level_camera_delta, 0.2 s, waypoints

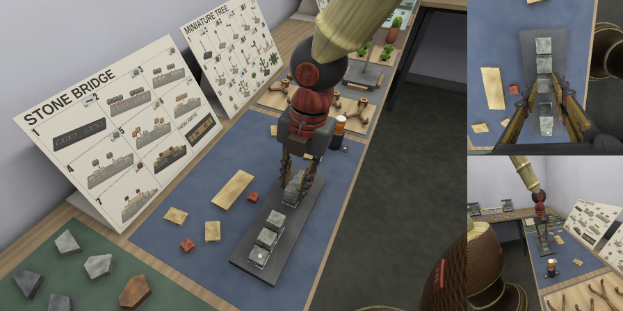R 115 475 394, -1 100 0, 86 1 -51, 29. Base. Camera 545, -3 70 72, 100 4 0

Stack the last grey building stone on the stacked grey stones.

R500500500500500500530 B500500500
